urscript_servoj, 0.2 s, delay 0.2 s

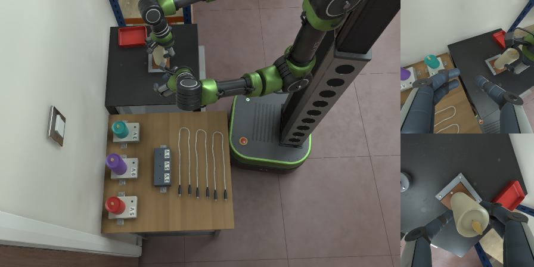R joints -30 29 59 18 -101 56, 569 56 969, 28 -13 -95, 87 -40 31, 47, tips 0 -33 146, 12 31 147, -12 31 147. L joints 26 -6 112 58 -104 45, 506 252 1074, 63 -23 -74, -34 -94 0, 28, tips 0 23 145, 12 -22 146, -12 -22 146. Torso joints 817. Base. Camera 275 819 2139, 6 -35 -94, -99 -14 -2
servoj([-0.5169, 0.5143, 1.0315, 0.3165, -1.7661, 0.9712]) # right
rq_move(160) # right
set_thumb([0.000, -0.033, 0.146]) # right
set_index([0.012, 0.031, 0.147]) # right
set_middle([-0.012, 0.031, 0.147]) # right
servoj([0.4493, -0.1010, 1.9505, 1.0077, -1.8194, 0.7830]) # left
rq_move(199) # left
set_thumb([0.000, 0.023, 0.145]) # left
set_index([0.012, -0.022, 0.146]) # left
set_middle([-0.012, -0.022, 0.146]) # left
set_torso([0.817])
set_base([0.000, 0.000, 0.0000])

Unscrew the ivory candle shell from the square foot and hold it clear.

servoj([-0.5163, 0.5141, 1.0317, 0.2839, -1.8090, 0.8365]) # right
rq_move(196) # right
set_thumb([0.000, -0.009, 0.138]) # right
set_index([0.012, 0.014, 0.143]) # right
set_middle([-0.012, 0.014, 0.142]) # right
rq_move(198) # left
set_base([0.000, 0.000, -0.0002])
